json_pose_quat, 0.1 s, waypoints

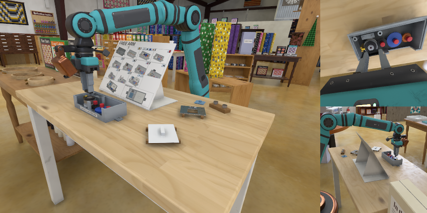R 812 -204 89, 1 1 -100, 7 100 1, 29. Base. Camera 1200 398 277, -78 -52 -36, -56 82 4
{"arm": {"position": [0.812, -0.204, 0.089], "rotation": [0.004, 0.034, 0.999, 0.003], "gripper": 0.029}, "base": [0.000, 0.000, 0.000]}

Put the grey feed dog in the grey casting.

{"arm": {"position": [0.770, -0.209, 0.078], "rotation": [-0.001, 0.044, 0.999, 0.003], "gripper": 0.001}}
